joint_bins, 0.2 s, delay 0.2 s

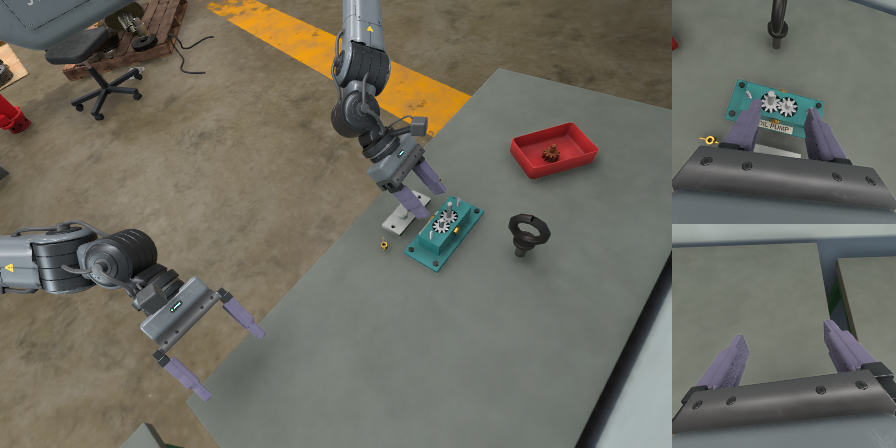R joints 12 50 -52 110 13 -49 -132, 524 -245 954, 79 0 -62, 10 -99 12, 94. L joints 48 40 -87 92 -13 -56 -77, 571 184 902, 67 6 -74, 9 -100 0, 54. Torso joints 561. Base. Camera 818 -193 1456, -51 34 -79, 73 65 -20

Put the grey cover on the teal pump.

128 128 128 128 128 128 128 255 131 131 114 132 148 128 119 161 128 128 128 128
